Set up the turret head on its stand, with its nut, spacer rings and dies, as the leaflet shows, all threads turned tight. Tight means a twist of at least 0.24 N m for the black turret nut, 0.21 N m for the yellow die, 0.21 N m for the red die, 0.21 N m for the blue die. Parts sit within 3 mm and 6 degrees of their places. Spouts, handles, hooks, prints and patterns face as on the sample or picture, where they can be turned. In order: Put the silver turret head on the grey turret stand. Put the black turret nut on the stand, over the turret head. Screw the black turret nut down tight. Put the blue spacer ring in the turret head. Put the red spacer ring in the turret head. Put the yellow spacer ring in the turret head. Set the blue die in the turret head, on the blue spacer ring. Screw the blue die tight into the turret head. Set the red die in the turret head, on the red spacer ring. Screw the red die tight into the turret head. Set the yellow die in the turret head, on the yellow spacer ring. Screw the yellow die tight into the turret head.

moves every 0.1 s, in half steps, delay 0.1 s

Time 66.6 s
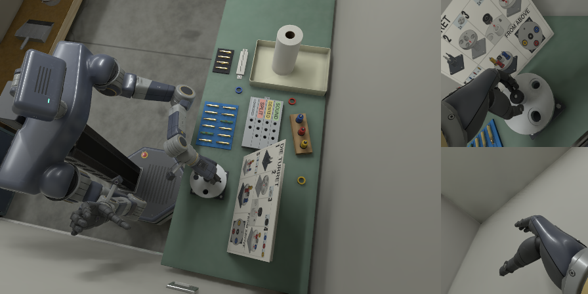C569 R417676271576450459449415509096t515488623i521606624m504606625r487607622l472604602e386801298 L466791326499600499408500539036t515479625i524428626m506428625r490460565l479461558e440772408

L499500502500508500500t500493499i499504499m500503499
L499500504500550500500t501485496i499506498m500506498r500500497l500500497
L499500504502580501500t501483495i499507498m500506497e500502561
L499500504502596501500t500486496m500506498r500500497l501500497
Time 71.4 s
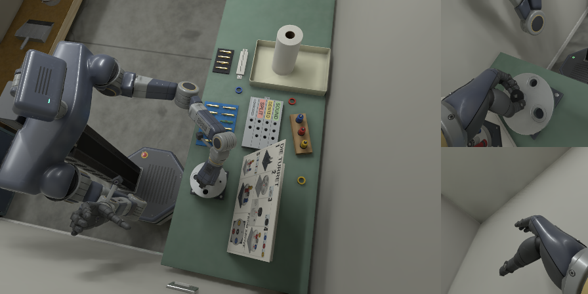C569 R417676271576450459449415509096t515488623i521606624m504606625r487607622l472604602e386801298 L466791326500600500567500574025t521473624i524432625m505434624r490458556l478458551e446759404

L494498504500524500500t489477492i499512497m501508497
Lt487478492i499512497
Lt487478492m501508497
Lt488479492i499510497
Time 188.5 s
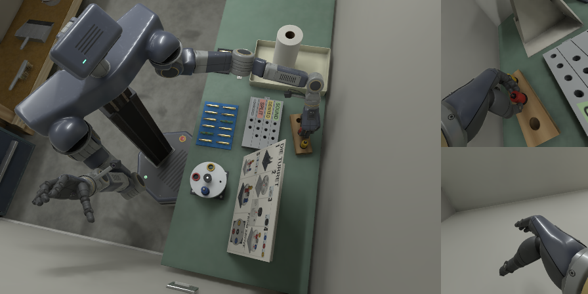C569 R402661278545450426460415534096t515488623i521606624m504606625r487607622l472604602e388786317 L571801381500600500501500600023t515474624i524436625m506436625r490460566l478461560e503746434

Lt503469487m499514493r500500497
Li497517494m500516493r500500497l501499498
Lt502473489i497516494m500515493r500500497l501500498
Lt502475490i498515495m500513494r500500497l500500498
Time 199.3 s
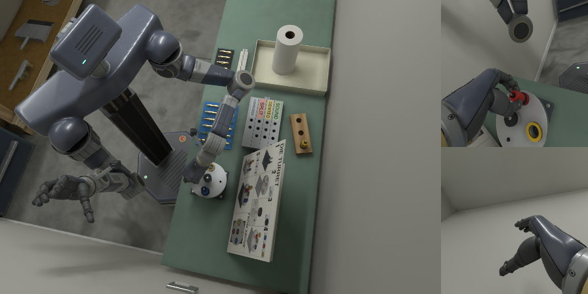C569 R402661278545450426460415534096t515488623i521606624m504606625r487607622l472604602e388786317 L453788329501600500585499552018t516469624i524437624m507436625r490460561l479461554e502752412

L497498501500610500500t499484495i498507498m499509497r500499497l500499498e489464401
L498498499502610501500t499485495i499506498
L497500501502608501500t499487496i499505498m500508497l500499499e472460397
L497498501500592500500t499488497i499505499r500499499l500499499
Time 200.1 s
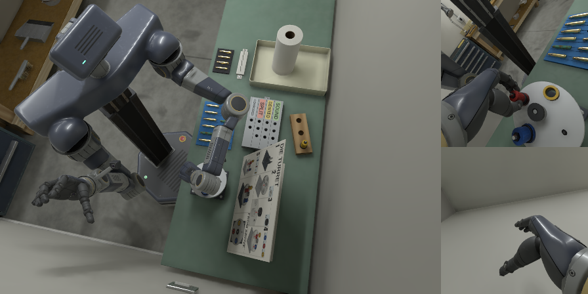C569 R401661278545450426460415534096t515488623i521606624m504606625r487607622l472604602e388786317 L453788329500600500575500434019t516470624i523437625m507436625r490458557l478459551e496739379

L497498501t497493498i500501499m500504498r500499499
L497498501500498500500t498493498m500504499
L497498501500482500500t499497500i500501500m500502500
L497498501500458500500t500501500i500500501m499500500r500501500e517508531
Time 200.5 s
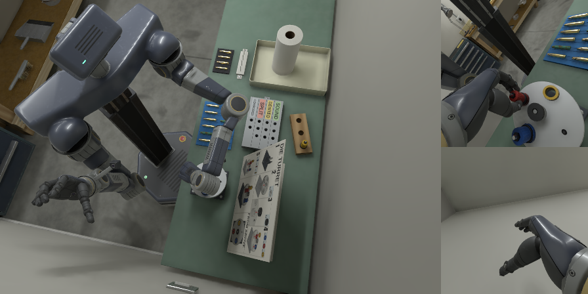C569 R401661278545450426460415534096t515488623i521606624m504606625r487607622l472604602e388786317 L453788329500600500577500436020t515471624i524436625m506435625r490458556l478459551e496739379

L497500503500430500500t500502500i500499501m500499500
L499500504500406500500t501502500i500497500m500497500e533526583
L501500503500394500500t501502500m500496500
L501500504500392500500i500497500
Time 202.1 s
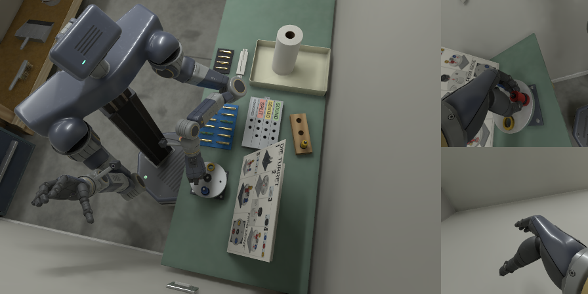C569 R401661278545450426460415534096t515488623i521606624m504606625r487607622l472604602e388786316 L453788329500600500495500600021t515471624i523436625m506435625r490459565l479461559e494765414

L499502502500594500500t501479493i499510497m500509496l501500497
L499500502500598500500i499510497m500510497r500500497l501500497
L500500500500600500500t500481494r500500497
L500500500500604500500t500483495m500509497l500500498
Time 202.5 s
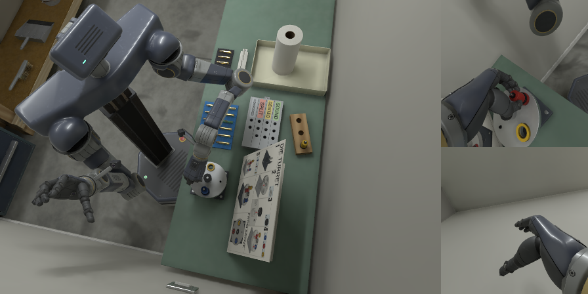C569 R402661278545450426460415534096t515488623i521606624m504606625r487607622l472604602e388786316 L453788329501600500560499580018t516470624i524437625m506436625r490460562l480461556e500756417

L499500502501608503500t499485495i498508498m500508497r500500497l500500498
L499500502502610501500t499487496i498506498m500506498l500500498e497468410
L497500501500610500500t499489497m500505498r500499497l500499498
L497500501500608500500t499490497i499505498e480460398
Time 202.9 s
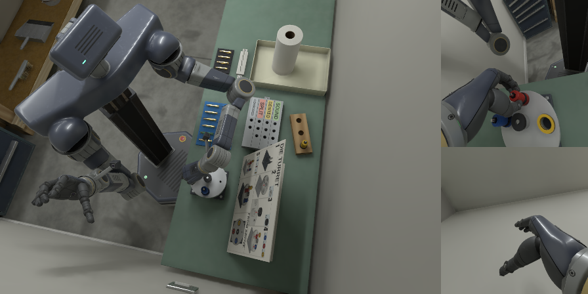C569 R402661278545450426460415534096t515488623i521606624m504606625r487607622l472604602e388786317 L453788329501600500599499510019t516470624i523437625m506436625r491460558l479461553e502750402

L497500501500606500500i500505499l500499499
L497500501500588500500t499489497r499499499l500499499e473462419
L497498501502562501500t499490498e483456444
L497498501501516498500t500496499i499501499m500502499r500499500
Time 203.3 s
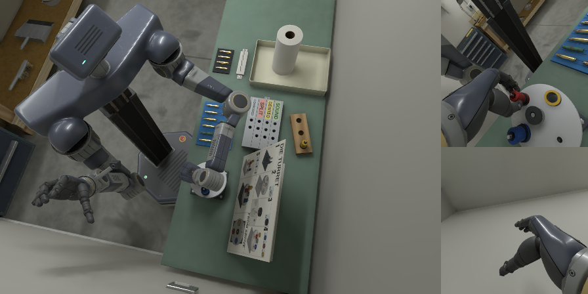C569 R401662278545450426460415534096t515488623i521606624m504606625r487607622l472604602e388786317 L453788328500600500582500443020t516471624i524437625m506436625r490458557l479459551e497741383

L497500501499468497500t500501500i499499500m500499500r501501500l500501501e515500524
L499500504498428499500t500502500i499498500m500498500
L499500504500402500500t500503500i500497500m500496500e532528585
L499500504500392500500i500497500m500496500
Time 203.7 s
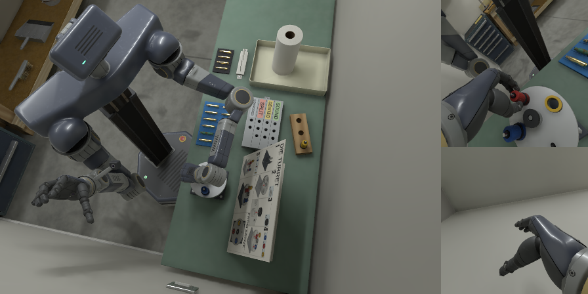C569 R401661278545450426460415534096t515488623i521606624m504606625r487607622l472604602e388786317 L453788328501600500596499472024t516473624i523435625m506434625r491459557l478460552e500740387

L499500504500392500500t500502500e523524601
L499498502498394499500i500498500r500501502l501500502
L499498502498396499500i500498500r499499505l501502503
L497498503499398502500t500501500m500499500r499500505l500501505e496528566
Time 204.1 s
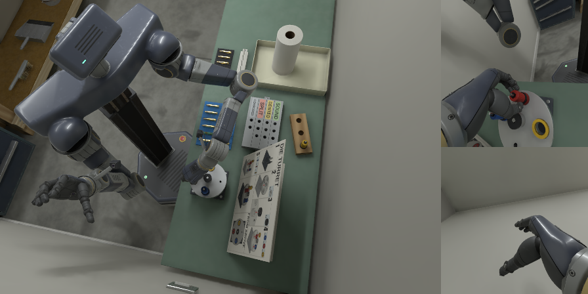C569 R402661278545450426460415534096t515488623i521606624m504606625r487607622l472604602e388786317 L453788329501600500586499551029t516475624i524432625m506431625r491460558l479460553e505745408

L495500502499400502500e470568545
L498500499500402500500r500500502l500500502e457584521
L501498498500400500500r500500502l501500502
L500498500500398500500r500500502
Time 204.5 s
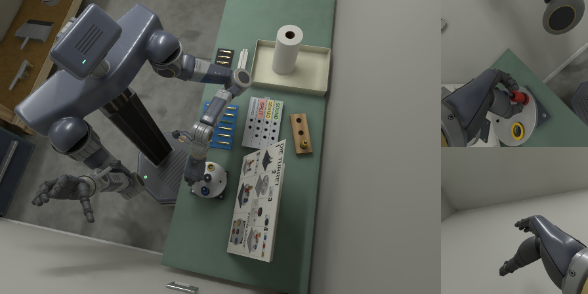C569 R402661278545450426460415534096t515488623i521606624m504606625r487607622l472604602e388786317 L453788329500600500527500596031t515476624i524431625m506430625r490459563l478462557e499757418

L500500500501394498500r500500502
L500500500501402498500t500496500i500504500m500504500r500500502l500499501
L499500502501422498500
L499502502501458498500t499496500i500504500m500504500
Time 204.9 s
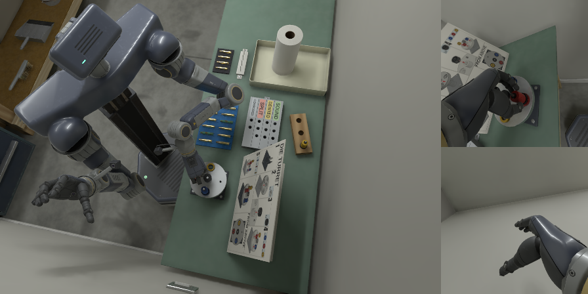C569 R401661278545450426460415534096t515488623i521606624m504606625r487607622l472604602e388786317 L453788328499600499455500589027t516474624i524433625m506432625r490459565l479461559e491767408

L499502502503508499500t500498500i500501500m500501500
L499502502503554499500t501487496i499506498m500505498r500500499l500500499e530480542
L501502504501586498500t502475491i499511496m499510496r500500497l500500497
L501500504501602498500t502471489i498513496m499513495l501500497
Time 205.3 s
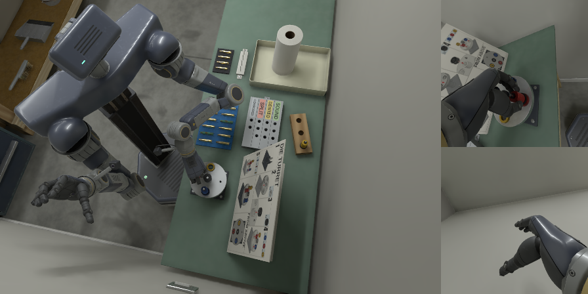C569 R401661278545450426460415534096t515488623i521606624m504606625r487607622l472604602e388786317 L452788328500600500471500596020t516470624i523437624m506435624r490459565l479461559e491767407

L501500503500604500500r500500497
L502500501500600500500t501474490m500514495r500500497l501499498
L503498499500600500500t500476491m500512495l500500498
L503498499499600502500t500479493i499510497m500511496r500500497l500500498
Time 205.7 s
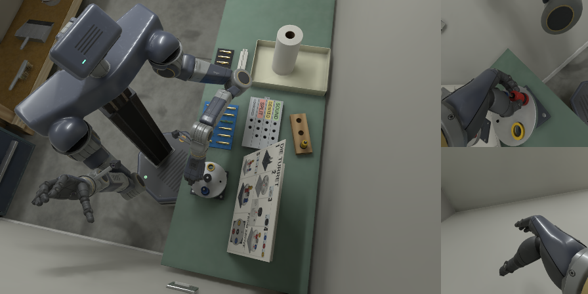C569 R401661278545450426460415534096t515488623i521606624m504606625r487607622l472604602e388786317 L453788329501600501546499589018t517469624i523437625m506435624r490459561l479460556e500758418

L503500499499604502500t499482494i499508498m500509497l500500498
L501500498500608500500t499484495i499507498m500508497r500499497l500499498
L499500497500610500500t498487496i499506498m500507498l500499498
L498498499502612501500t498488497i499505499m500506498r499499498l500499498e488462399
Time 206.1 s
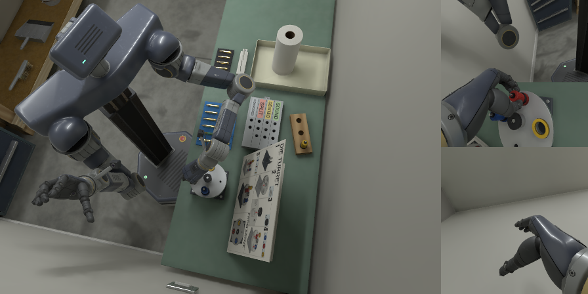C569 R402661278545450426460415534096t515488623i521606624m504606625r487607622l472604602e388786317 L453788329501600500595499530018t517469624i523437625m506435625r490459558l479460553e502751407

L498498499502612501500t497489497
L498500499500606500500r500499499l500499499e472460402
L496498499500588500500m500506498
L496498499502564501500t497490497i500504499m500505498r500499499e476470441
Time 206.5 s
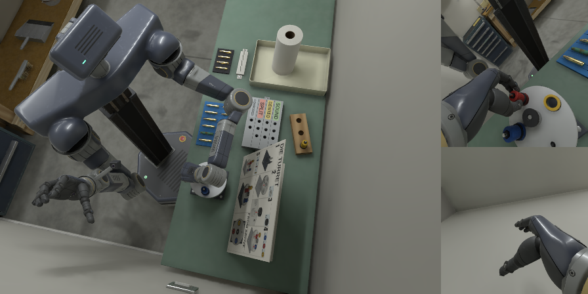C569 R402661278545450426460415534096t515488623i521606624m504606625r487607622l472604602e388786317 L453788329501600500588499452019t516470624i523437625m506435625r490458557l478459551e499743386

L496498501502534501500t497491497
L496498501500512500500
Li499503499
hold
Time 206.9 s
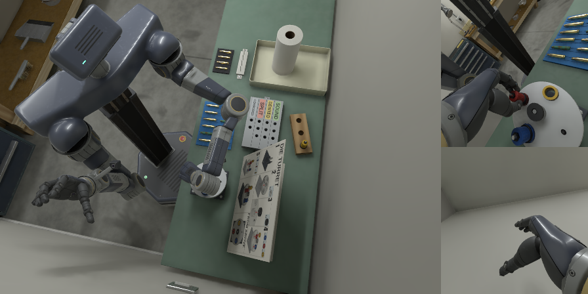C569 R402661278545450426460415534096t515488623i521606624m504606625r487607622l472604602e388786317 L453788329501600500576500434019t516470624i524437625m506435625r490457556l478458551e496739379

L496498501499498502500t499492498m500504499
L496498501499480502500t500497500i500501500m500501500e508502513
L496498501500456500500t500501500i500499500m500499500
L496498501500430500500t500502500i500498500m500498500e525520557
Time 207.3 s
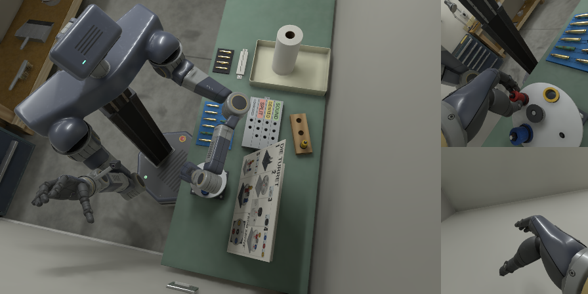C569 R401661278545450426460415534096t515488623i521606624m504606625r487607622l472604602e388786317 L453788329500600500582500443021t516471624i524437625m506434625r490457556l478458551e497739381

L496500501500410500500t500503500i500497500m500497500
L499500504500402500500t500503500i500497500m500497500e526528589
L499498504500400500500
L499498504500400500500i500497500r500501502l500501501e514522587
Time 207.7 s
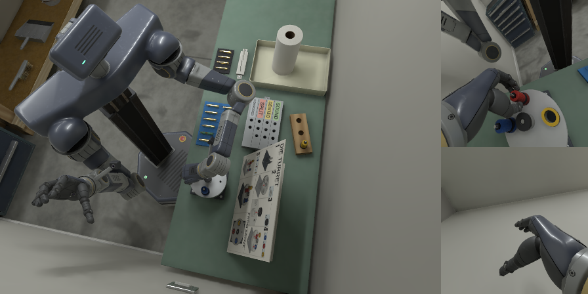C569 R401661278545450426460415534096t515488623i521606624m504606625r487607622l472604602e388786317 L453788329501600501600499508028t515474624i524433625m506431625r490457556l478458551e502745396

L497498501497400501500t500501500r500503503l500500503
L497498501497402501500t500501500r500502506l500501503
L497498501500404500500m500499500r500501504l501502506e489534551
L497500501500406500500r500500503
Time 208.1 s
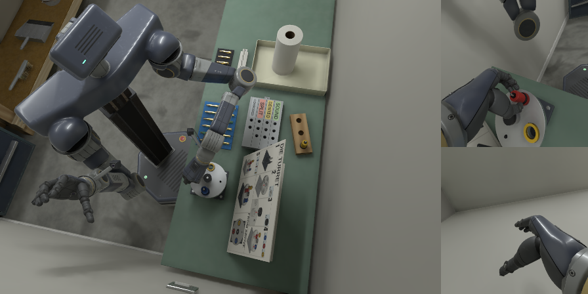C569 R402661278545450426460415534096t515488623i521606624m504606625r487607622l472604602e388786317 L453788329501600500567500574030t515476624i524431625m506431625r490460561l478459554e504749414

L497500501500404500500t500501500r500500502l500500503e478542507
L500498500500402500500r500500502l500500502
L498498499500400500500r500500502
L500500500501400498500r500500502
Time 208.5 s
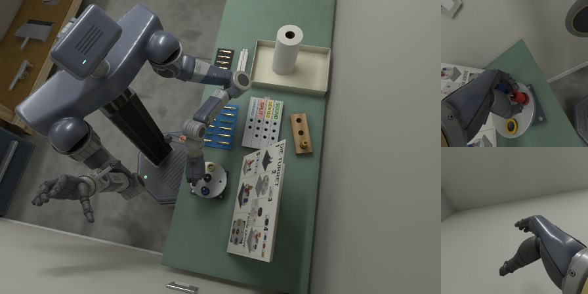C569 R402661278545450426460415534096t515488623i521606624m504606625r487607622l472604602e388786316 L453788329500600500500500600031t515476624i524430625m506430625r490460564l478460559e499759417

L500500500501400498500t500498500i500502500m500502500r500500502e463524411
L500500500501416498500t500495500i500505500m500504500e470508416
L500500500501438498500m500504500
L499502502501480498500t500496500i500504500m500504500
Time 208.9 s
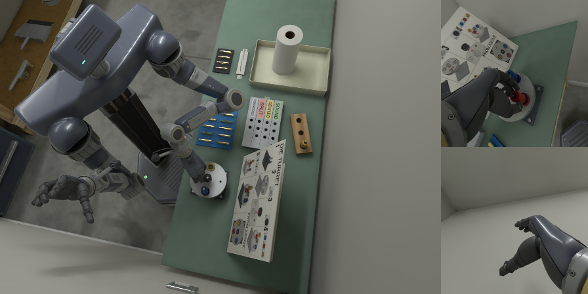C569 R401661278545450426460415534096t515488623i521606624m504606625r487607622l472604602e388786317 L453788328500600499438500578026t515473624i524434625m506433625r490460566l478461559e491765401

L499500502501526498500t500494498i499502499m500502499
L501500504503564499500t501484495i499507498m500506497r500499498l501500498e539476560
L501500504502588501500t502476491i498510496m500510495r500500497
L501500503500598500500t502474490i498512496m500511495r500500497l501500497
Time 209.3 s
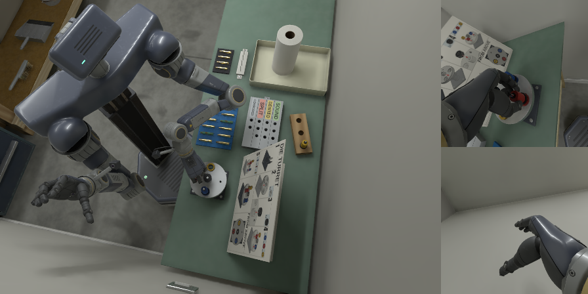C569 R401661278545450426460415534096t515488623i521606624m504606625r487607622l472604602e388786317 L453788329500600501461500592020t516470624i524436625m506435624r490460565l479461558e493763403

L501498503500602500500t501474490i498512496m499511496r500500497
L502498501500598500500t501473490i498513496m499513496r500500497l500500498
L502498501499594502500t501475491m500512496r500500497l500500498
L502498501499592502500t501477492i499512497m500511496r500500497l500499498
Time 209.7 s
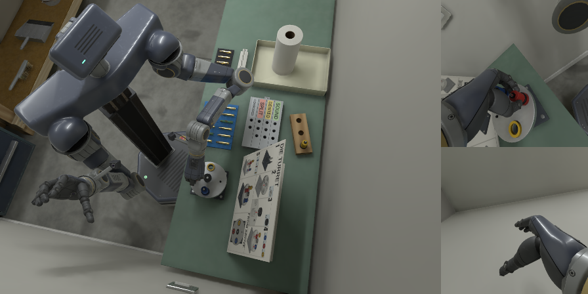C569 R401661278545450426460415534096t515488623i521606624m504606625r487607622l472604602e388786317 L453788329501600501533499594018t516469623i523437625m505436624r490460561l479461555e501754417

L500498500499592502500t500480493i499510497m500510496l500499498
L500500500499594502500t499484495i499508498m500507498r500499497l500499498
L500500500499598502500t499487496i499506498m500506498l500499498
L498498499500600500500t498489496i499505498m500505498l500499498e494478418
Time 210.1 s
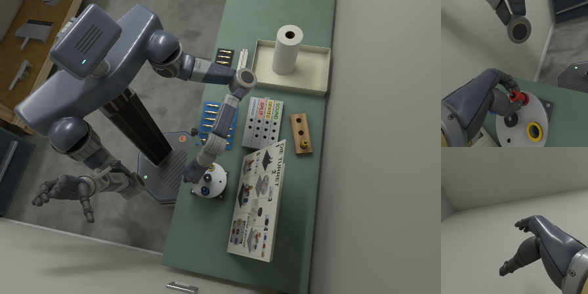C569 R402661278545450426460415534096t515488623i521606624m504606625r487607622l472604602e388786317 L453788329500600500587500550019t516469624i524437625m506435625r490459558l479459553e504748412

L498498499500602500500t498490497r499499499
L498498499500602500500i499504499e480470404
L498498499500600500500t499486496i499506498m500507498r500498499
L498498499500590500500t500482495i499508498m500508497e470468416
